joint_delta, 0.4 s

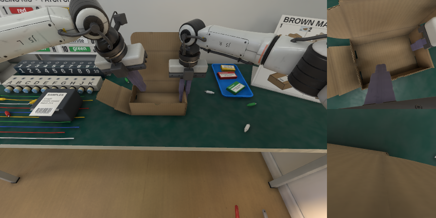R joints 90 16 -94 61 -87 87 -132, 574 -109 825, -1 0 -100, -5 -100 0, 8. L joints 95 31 -87 96 -94 73 -122, 542 52 919, 29 -28 -92, -18 -96 23, 0. Torso joints 276. Base. Head -3 49. Camera 147 -4 1242, 66 -3 -75, -5 -100 0

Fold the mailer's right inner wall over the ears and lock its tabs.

R496500499499500497498492 L382521493687138263681501 B500500500
